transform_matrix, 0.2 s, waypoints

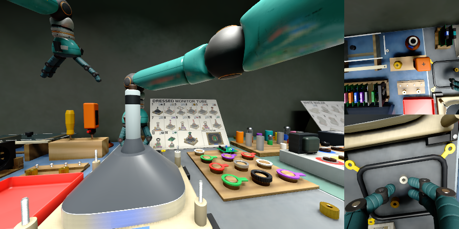R 605 69 54, 0 0 -100, 7 100 0, 21, tips 0 -20 145, 12 19 147, -12 19 146. L 701 330 315, 33 5 -94, -10 -99 -9, 126, tips 0 102 126, 12 -102 129, -12 -102 129. Base. Head -7 2. Camera 183 -11 195, 99 -12 -4, -12 -99 0
right matrix: -0.997 0.072 -0.004 0.605 0.072 0.997 0.001 0.069 0.004 0.001 -1.000 0.054; gripper: 0.021; thumb: 0.000 -0.020 0.145; index: 0.012 0.019 0.147; middle: -0.012 0.019 0.146
left matrix: 0.937 -0.099 0.335 0.701 -0.123 -0.991 0.053 0.330 0.327 -0.091 -0.941 0.315; gripper: 0.126; thumb: 0.000 0.102 0.126; index: 0.012 -0.102 0.129; middle: -0.012 -0.102 0.129
base: 0.000 0.000 0.000
head: -0.121 0.036

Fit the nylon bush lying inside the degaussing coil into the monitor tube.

right matrix: -0.997 0.073 -0.005 0.604 0.073 0.997 0.000 0.071 0.005 0.000 -1.000 0.036; gripper: 0.022; index: 0.012 0.018 0.146
left matrix: 0.937 -0.098 0.335 0.701 -0.123 -0.991 0.053 0.331 0.327 -0.090 -0.941 0.315; thumb: 0.000 0.103 0.125; index: 0.012 -0.103 0.129; middle: -0.012 -0.103 0.129
head: -0.120 0.037
